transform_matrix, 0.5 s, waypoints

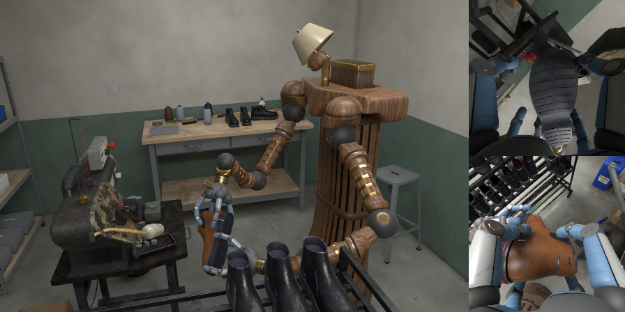R 717 274 997, 41 47 -78, 2 -86 -51, 82, tips 0 -55 178, 42 -3 177, -4 46 177, -54 5 178. L 711 373 905, 70 -72 -4, 72 70 1, 157, tips 0 92 179, 85 0 179, 0 -84 179, -93 1 179. Base. Camera 986 1610 1823, -26 -90 -36, -96 29 -4
right matrix: 0.910 0.017 0.414 0.717 -0.196 -0.862 0.468 0.274 0.365 -0.507 -0.781 0.997; gripper: 0.082; thumb: 0.000 -0.055 0.178; index: 0.042 -0.003 0.177; middle: -0.004 0.046 0.177; ring: -0.054 0.005 0.178
left matrix: -0.024 0.718 0.696 0.711 0.033 0.696 -0.717 0.373 -0.999 0.006 -0.040 0.905; gripper: 0.157; thumb: 0.000 0.092 0.179; index: 0.085 0.000 0.179; middle: 0.000 -0.084 0.179; ring: -0.093 0.001 0.179
base: 0.000 0.000 0.000

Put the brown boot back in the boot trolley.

right matrix: 0.910 0.017 0.414 0.716 -0.200 -0.858 0.474 0.274 0.363 -0.514 -0.777 0.999; gripper: 0.066; thumb: 0.000 -0.025 0.167; index: 0.005 0.012 0.158; middle: 0.011 0.010 0.160; ring: -0.018 -0.018 0.163
left matrix: -0.023 0.718 0.696 0.639 0.033 0.696 -0.717 0.447 -0.999 0.006 -0.040 0.935; gripper: 0.150; thumb: 0.000 0.085 0.179; middle: 0.000 -0.085 0.179; ring: -0.085 0.000 0.179
